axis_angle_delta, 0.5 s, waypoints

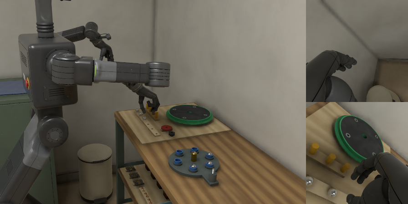R 447 -19 77, 4 -1 -100, 98 -19 5, 27, tips 15 26 125, 24 68 126, 6 68 125, -10 40 66, -21 39 59. L 400 429 223, 0 0 -100, -85 -53 0, 96, tips 15 12 123, 21 -106 124, 4 -106 125, -13 -107 122, -28 -104 102. Base. Camera -252 -1316 668, 46 82 -35, 88 -48 3

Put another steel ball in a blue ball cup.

right position: -0.4 2.9 -0.3; rotation: -0.02 -0.07 1.00 4.6; gripper: 2.8; thumb: 0.0 0.0 0.0; index: 0.0 0.0 0.0; middle: 0.0 0.0 0.1; ring: 0.0 0.1 -0.1; little: 0.0 0.0 0.0
left position: 0.0 -0.1 0.0; rotation: -0.06 -0.98 -0.18 0.1
base: 0.0 0.0 0.0
